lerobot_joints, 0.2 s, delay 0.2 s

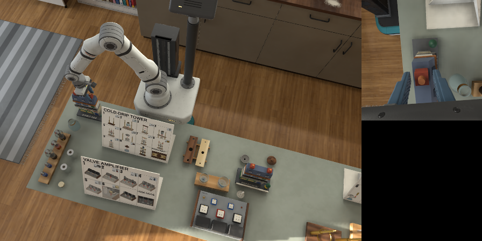R joints 76 20 124 2 44 12, 163 -375 997, 0 14 -99, 100 1 0, 36. Torso joints 562. Base. Camera 824 285 2474, -39 -7 -92, -24 97 3
{"j1.pos": 75.7, "j2.pos": 19.7, "j3.pos": 124.4, "j4.pos": 2.5, "j5.pos": 43.7, "j6.pos": 11.7, "grip.pos": 33, "t1.pos": 561.6, "forward.pos": 0.0, "left.pos": 0.0, "turn_left.pos": 0.0}

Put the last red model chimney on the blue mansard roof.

{"j1.pos": 75.2, "j2.pos": 12.7, "j3.pos": 123.8, "j4.pos": 2.3, "j5.pos": 51.2, "j6.pos": 12.5, "grip.pos": 64, "t1.pos": 561.6, "forward.pos": -0.1, "left.pos": -0.1, "turn_left.pos": 0.0}
